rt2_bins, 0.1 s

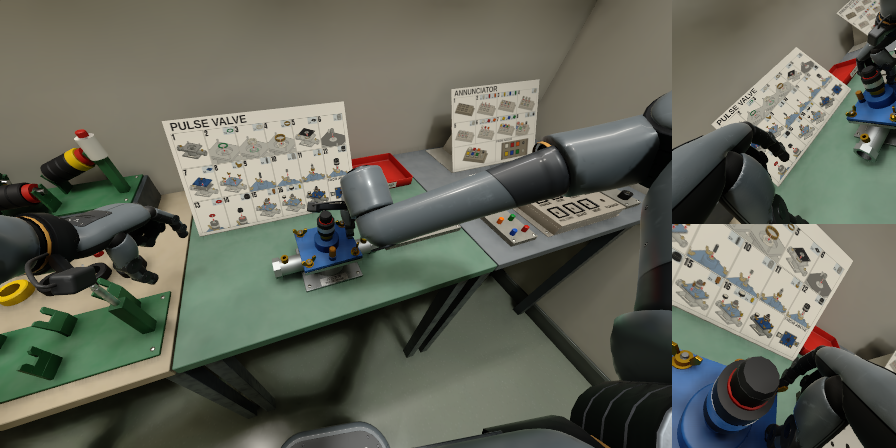R 547 -102 105, 1 0 -100, 99 -16 1, 25, tips 17 22 123, 27 83 126, 6 44 75, -13 40 67. L 421 242 218, 19 -5 -98, -95 24 -19, 46, tips 17 -4 124, 27 -89 125, 6 -44 75, -13 -40 66. Base. Head -8 45. Camera 135 -10 536, 70 -10 -71, -14 -99 0

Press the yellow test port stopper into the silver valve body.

0 128 128 128 128 128 128 231 128 128 128 128 126 127 128 128 128 128 128 128 128 128 128 128 128 128 132 128 128 128 128 128 128 128 128 128 128 128 128 128 128 128 128 128
